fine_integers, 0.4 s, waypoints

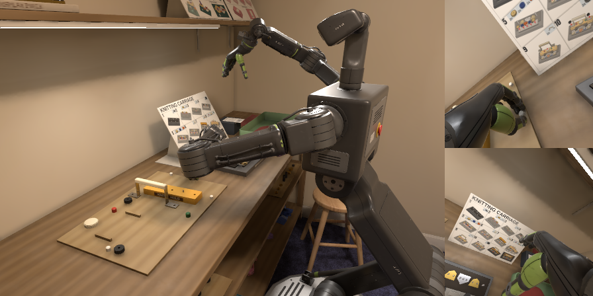R 563 -178 385, 0 0 -100, 100 0 0, 96, tips 15 -12 123, 21 106 124, 4 106 125, -13 107 122, -28 104 102. L 537 155 23, 0 0 -100, -98 -20 0, 9, tips 15 -34 124, 23 -58 126, 6 -57 126, -10 -40 66, -22 -39 60. Base. Camera -205 950 574, 56 -74 -37, -80 -59 -1
56273,-17838,38451,-22212,-22206,19,9600,1500,-1204,12307,2110,10565,12424,397,10634,12532,-1252,10669,12162,-2813,10437,10222,53686,15475,2303,24319,-19882,93,906,1525,-3353,12444,2339,-5789,12557,649,-5728,12574,-969,-4032,6624,-2151,-3897,5998,0,0,0

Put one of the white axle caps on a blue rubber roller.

56302,-17837,38431,-22206,-22199,7,9600,1492,-1200,12307,2112,10562,12425,393,10631,12533,-1256,10666,12164,-2816,10434,10224,53682,15460,2289,24318,-19885,95,0,1519,-3751,12383,2356,-5472,12484,658,-5304,12523,-1004,-4035,6612,-2081,-3899,5975,-5,11,-3
